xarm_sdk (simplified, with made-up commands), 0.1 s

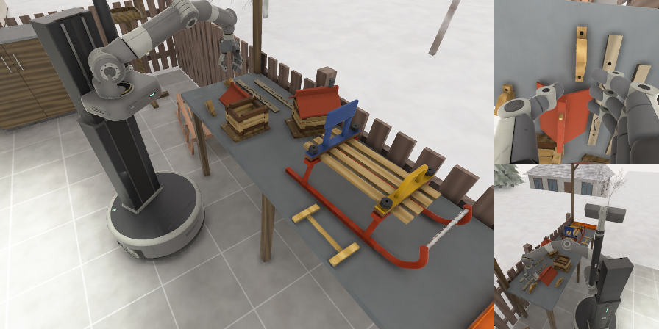R 203 704 153, 0 0 -100, 49 87 0, 42, tips 0 -34 176, 30 31 178, 0 31 178, -30 31 178. Base. Camera 1053 -654 867, -35 63 -69, 88 47 -2
arm.set_servo_cartesian([202.9, 704.4, 153.2, -180.0, 0.2, 150.5])
arm.set_gripper_position(232)
arm.move_thumb(0.0, -33.5, 175.8)
arm.move_index(30.3, 31.5, 177.9)
arm.move_middle(0.0, 31.3, 177.8)
arm.move_ring(-30.3, 31.4, 177.9)
base.move(0.0, 0.0, 0.0)

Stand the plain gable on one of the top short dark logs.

arm.set_servo_cartesian([183.7, 722.4, 151.3, -180.1, -0.1, 151.0])
arm.set_gripper_position(235)
arm.move_thumb(0.0, -34.1, 175.7)
arm.move_index(30.3, 31.6, 177.8)
arm.move_middle(0.0, 31.4, 177.7)
arm.move_ring(-30.3, 31.5, 177.9)
